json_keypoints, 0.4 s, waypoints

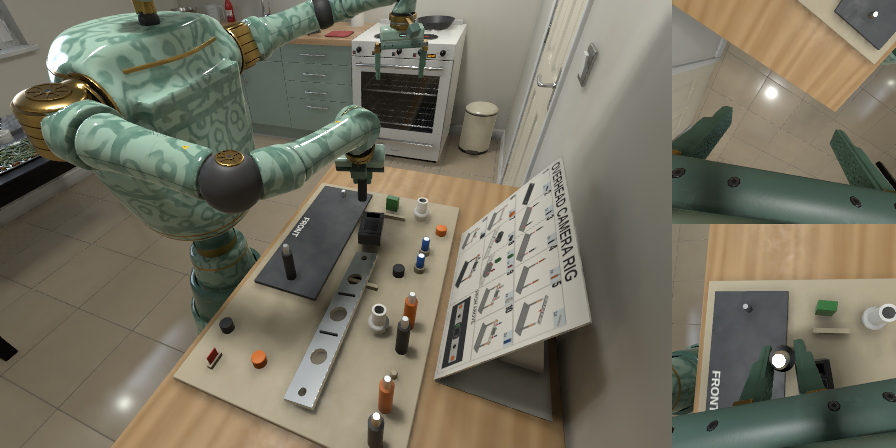R 431 141 158, -11 47 -88, 97 24 0, 23. L 435 452 323, -1 7 -100, -94 -35 -1, 110. Base. Camera 677 -558 632, -33 69 -64, 92 38 -5
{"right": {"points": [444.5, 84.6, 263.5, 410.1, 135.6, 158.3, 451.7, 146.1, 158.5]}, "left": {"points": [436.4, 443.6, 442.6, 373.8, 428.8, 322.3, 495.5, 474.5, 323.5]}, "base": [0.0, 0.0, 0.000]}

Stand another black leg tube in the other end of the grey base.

{"right": {"points": [388.3, 153.1, 245.6, 348.8, 198.6, 140.6, 377.3, 212.7, 140.9]}, "left": {"points": [435.2, 443.8, 442.4, 372.8, 428.6, 322.0, 494.4, 474.5, 323.4]}, "base": [0.2, 0.4, 0.000]}
